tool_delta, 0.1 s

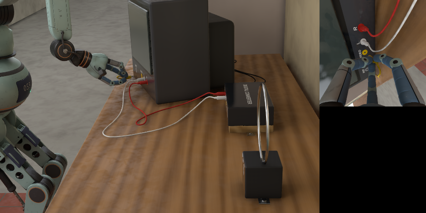R -165 506 1675, 78 54 32, -63 69 37, 5, tips 0 -9 144, 11 3 146, -11 3 146. Base. Camera 569, -2 35 94, 100 6 0

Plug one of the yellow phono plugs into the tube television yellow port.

R499499501499501500495t500499500i493500497m506499498 B500500500
